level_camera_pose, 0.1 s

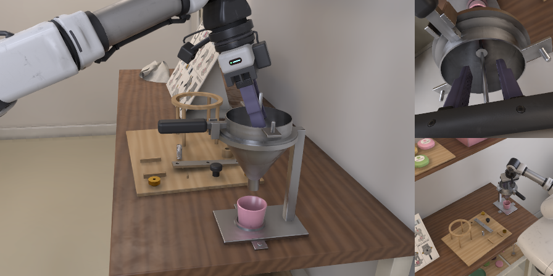R 89 215 624, 35 93 -6, 15 0 99, 36. Camera 429, 1 38 93, 100 -2 0
R522554406535593494515500599036

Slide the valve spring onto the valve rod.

hold
